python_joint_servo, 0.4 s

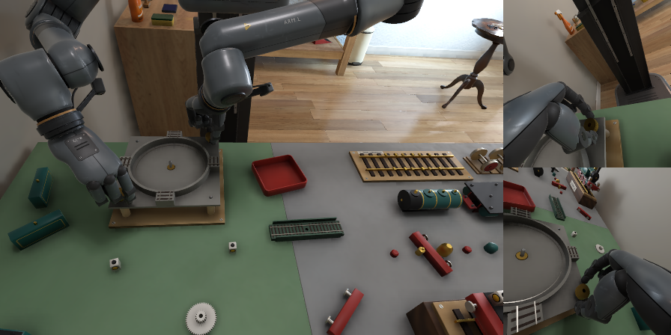R joints 6 48 -13 112 58 -66 -14, 537 -271 79, -1 0 -100, 76 65 -1, 19, tips 17 22 123, 26 70 125, 6 44 72, -13 41 64. L joints 78 27 -86 98 116 -67 -82, 374 -86 80, 1 0 -100, 91 41 1, 9, tips 15 -27 123, 25 -62 125, 6 -44 67, -13 -40 59. Torso joints 687. Base. Camera 903 -112 510, -68 18 -71, 17 98 9
right.servo_j([0.112, 0.837, -0.224, 1.958, 1.015, -1.147, -0.244])
right.gripper.move(0.019)
right.move_thumb(0.017, 0.022, 0.123)
right.move_index(0.026, 0.070, 0.125)
right.move_middle(0.006, 0.044, 0.072)
right.move_ring(-0.013, 0.041, 0.064)
left.servo_j([1.360, 0.480, -1.493, 1.702, 2.033, -1.169, -1.425])
left.gripper.move(0.009)
left.move_thumb(0.015, -0.027, 0.123)
left.move_index(0.025, -0.062, 0.125)
left.move_middle(0.006, -0.044, 0.067)
left.move_ring(-0.013, -0.040, 0.059)
torso.move(0.687)
base.move(0.000, 0.000, 0.000)

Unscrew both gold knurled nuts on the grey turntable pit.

right.servo_j([0.022, 0.631, -0.285, 2.059, 0.317, -1.259, 0.523])
right.gripper.move(0.018)
right.move_index(0.025, 0.070, 0.125)
right.move_middle(0.006, 0.044, 0.075)
right.move_ring(-0.013, 0.041, 0.066)
left.servo_j([1.441, 0.694, -1.689, 2.007, 1.765, -0.600, -0.645])
left.gripper.move(0.000)
left.move_thumb(0.019, -0.041, 0.120)
left.move_index(0.024, -0.047, 0.119)
left.move_middle(0.006, -0.044, 0.064)
left.move_ring(-0.013, -0.042, 0.057)
